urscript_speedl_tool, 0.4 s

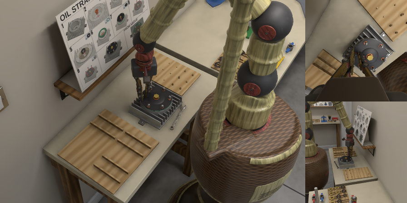R -1 1246 1086, 0 100 0, 99 0 17, 13. Camera 1329, 2 77 64, 100 -3 0

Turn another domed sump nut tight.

speedl(in_tool([0.000, 0.000, 0.001, 0.00, 0.00, 0.00]), a=5)
rq_move(255)
